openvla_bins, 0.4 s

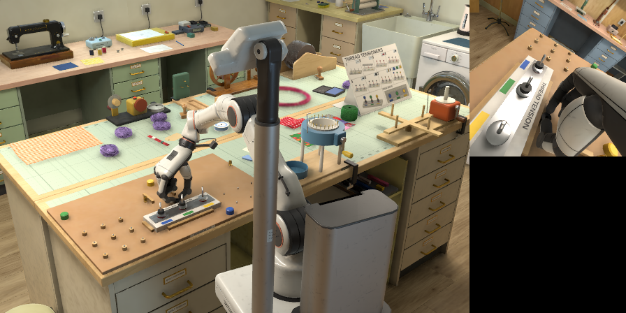R -206 158 1951, 7 93 36, -80 27 -53, 3, tips 24 48 155, 25 83 157, 9 62 96, -14 58 86, -30 57 77. Base. Camera 1042, 0 -89 -45

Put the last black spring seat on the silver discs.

153 89 105 128 142 135 0 128 128 128 128 128 128 128 128 125 128 129 125 128 129 125 128 128 128
